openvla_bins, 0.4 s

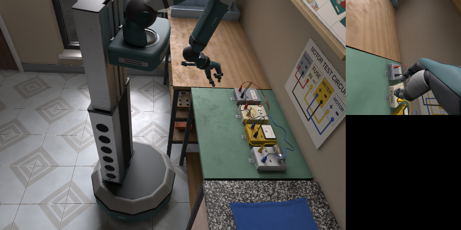R 216 -165 1271, 30 81 50, 73 -53 42, 14, tips 15 26 125, 15 67 125, 7 43 74. Base. Camera 1762, 8 -68 -73

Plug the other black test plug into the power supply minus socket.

done
